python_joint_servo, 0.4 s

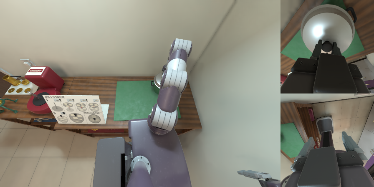R joints -18 -11 27 108 0 55 18, 337 -95 434, 0 0 -100, 0 -100 0, 94. L joints 68 52 14 77 -3 37 -29, 230 627 190, -3 -1 -100, 61 -80 -1, 35. Torso joints 862. Base. Head 85 60. Camera -53 69 920, 4 49 -87, 100 -9 0
right.servo_j([-0.321, -0.187, 0.475, 1.890, 0.001, 0.963, 0.320])
right.gripper.move(0.094)
left.servo_j([1.188, 0.915, 0.250, 1.348, -0.045, 0.652, -0.500])
left.gripper.move(0.035)
torso.move(0.862)
base.move(0.000, 0.000, 0.000)
head.move(1.482, 1.055)

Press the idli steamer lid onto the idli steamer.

left.servo_j([1.188, 0.926, 0.252, 1.340, -0.046, 0.645, -0.500])
left.gripper.move(0.000)
